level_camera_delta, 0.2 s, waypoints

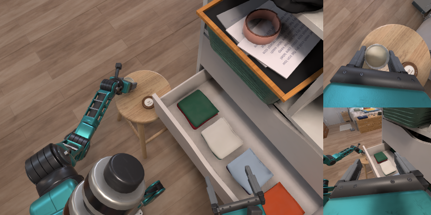R 125 744 113, -19 33 92, 97 -11 23, 94. L -240 1224 650, 23 82 52, 91 0 -41, 63. Camera 1721, -6 92 39, 100 6 0

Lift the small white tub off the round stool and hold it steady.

R479536504500499500500 L501470480500500500490
